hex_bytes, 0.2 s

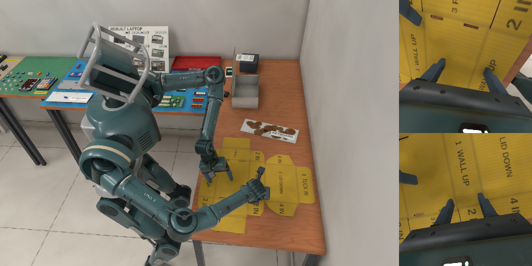R 144 1068 702, 8 88 46, 99 -1 -15, 56. L 5 1070 796, 28 96 -5, -95 28 15, 89. Base. Camera 1099, -6 70 71, 100 8 0

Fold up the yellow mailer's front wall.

8008008008008008007EA8008008008008008002E9800800800
